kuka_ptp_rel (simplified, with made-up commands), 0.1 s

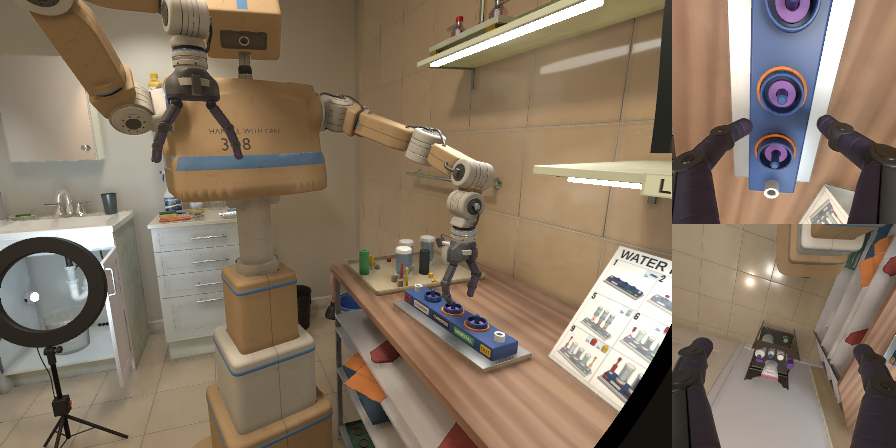R joints 134 28 -94 122 -83 42 95, 291 -188 1272, 0 0 -100, 0 100 0, 126, tips 0 -74 146, 0 74 147. L joints 65 35 -81 52 -73 -12 13, 444 381 901, 0 0 -100, 0 100 0, 59, tips 0 39 146, 0 -37 146. Torso joints 661. Base. Camera 1021 -327 1286, -84 50 -22, 52 86 -2

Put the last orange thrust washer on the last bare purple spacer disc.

R: PTP_REL {A1 -0.24, A2 -0.28, A3 -0.61, A4 -1.01, A5 -0.12, A6 -0.27, A7 -1.00}
L: PTP_REL {A1 0.23, A2 -0.89, A3 -0.38, A4 -1.87, A5 0.14, A6 0.54, A7 -0.83}
L: GRIP(59.2)
SET_base({forward -16.6, left 4.3, turn_left 0.04})
